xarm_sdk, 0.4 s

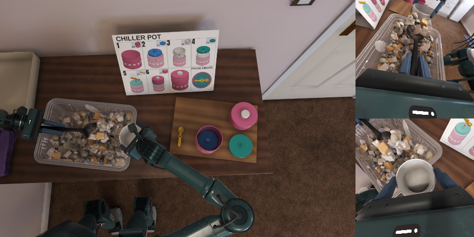R 444 -188 1010, 43 50 -76, 76 -65 0, 97. L 491 97 1005, -15 -86 -48, -99 12 10, 19. Base. Camera 263 -361 1904, 26 -1 -97, -6 -100 0
right.set_servo_cartesian([443.7, -188.0, 1009.6, 179.7, -40.9, 49.6])
right.set_gripper_position(751)
left.set_servo_cartesian([491.4, 97.3, 1004.8, 168.6, -60.7, -87.1])
left.set_gripper_position(144)
base.move(0.0, 0.0, 0.0)

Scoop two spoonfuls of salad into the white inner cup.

right.set_servo_cartesian([443.8, -188.0, 1001.5, 180.0, -40.0, 49.4])
right.set_gripper_position(678)
left.set_servo_cartesian([490.1, 110.0, 1024.6, 167.4, -61.4, -86.1])
left.set_gripper_position(71)
base.move(0.0, 0.1, 0.0)
